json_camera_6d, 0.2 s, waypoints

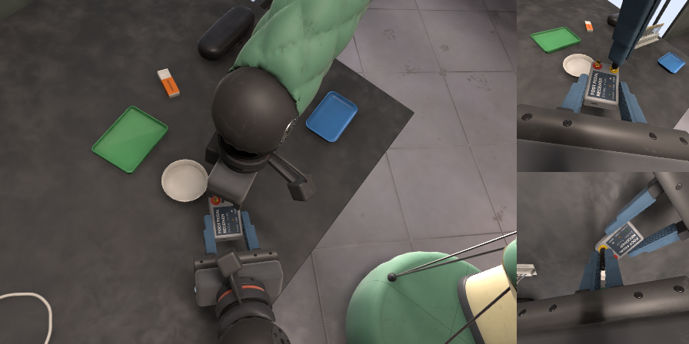R -33 26 624, -14 43 89, -40 80 -45, 8. L -47 77 641, -20 -65 74, 98 -8 19, 44. Camera 700, 14 -43 -89
{"right": {"position": [-0.033, 0.026, 0.624], "rotation": [0.906, 0.419, -0.057, -0.398, 0.800, -0.449], "gripper": 0.008}, "left": {"position": [-0.047, 0.077, 0.641], "rotation": [0.067, -0.758, -0.649, 0.978, -0.080, 0.195], "gripper": 0.044}}

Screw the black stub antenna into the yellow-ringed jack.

{"right": {"position": [-0.034, 0.026, 0.624], "rotation": [0.350, 0.864, -0.361, -0.925, 0.258, -0.278], "gripper": 0.000}, "left": {"position": [-0.046, 0.077, 0.641], "rotation": [0.065, -0.759, -0.648, 0.978, -0.080, 0.193], "gripper": 0.034}}
